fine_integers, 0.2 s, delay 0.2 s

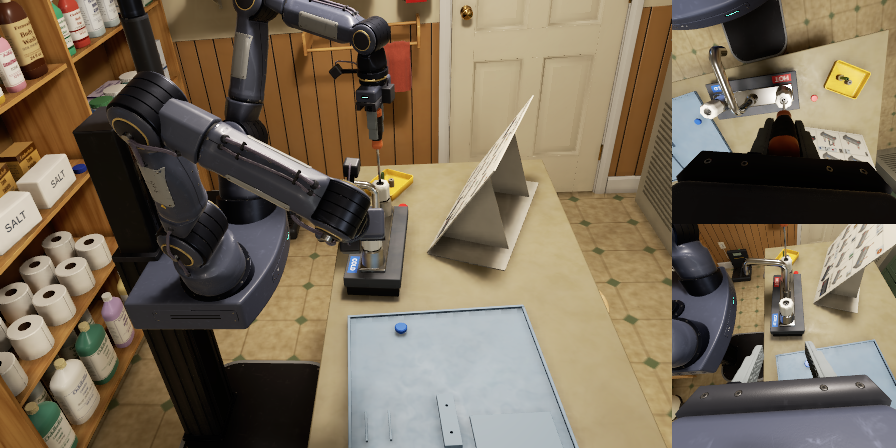R 390 -246 281, 0 71 -71, 100 0 0, 58. L 412 148 297, 0 0 -100, 30 95 0, 29. Base. Camera 489 -1052 867, -14 81 -57, 99 10 -10
39003,-24613,28065,-17580,-17656,-7273,5848,41183,14803,29680,4721,31059,-11,2892,0,0,0

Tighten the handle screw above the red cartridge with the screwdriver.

39011,-24628,28051,-17579,-17653,-7275,5848,41231,14609,29689,-10279,29680,-36,6,-3,-7,1
